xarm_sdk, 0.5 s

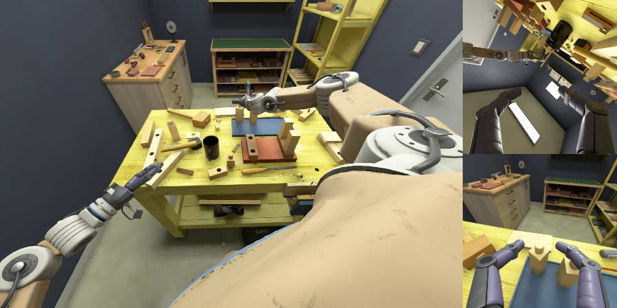R 627 -589 1076, 81 -41 -41, -45 -89 0, 52, tips 0 -34 146, 0 34 147. L 463 -57 1101, 31 -95 0, 75 24 -61, 60, tips 0 39 146, 0 -38 146. Base. Head -40 48. Camera 77 -53 1496, 51 -43 -74, -64 -77 0
right.set_servo_cartesian([626.5, -588.8, 1076.4, 180.0, -66.0, -27.0])
right.set_gripper_position(351)
right.move_thumb(0.0, -34.2, 146.3)
right.move_index(0.0, 34.4, 146.5)
left.set_servo_cartesian([462.5, -57.5, 1101.5, -90.0, 52.3, -162.0])
left.set_gripper_position(407)
left.move_thumb(0.0, 38.9, 145.7)
left.move_index(0.0, -38.1, 146.3)
base.move(0.0, 0.0, 0.0)
head.move(-39.9, 47.9)

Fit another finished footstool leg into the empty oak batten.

right.set_servo_cartesian([639.2, -593.8, 1051.8, 180.0, -66.0, -27.0])
right.set_gripper_position(270)
right.move_thumb(0.0, -26.5, 146.4)
right.move_index(0.0, 28.5, 146.6)
left.set_servo_cartesian([462.5, -57.7, 1100.9, -90.0, 52.2, -162.0])
left.set_gripper_position(410)
left.move_thumb(0.0, 39.7, 145.7)
left.move_index(0.0, -38.3, 146.2)
base.move(0.0, 0.1, 0.0)
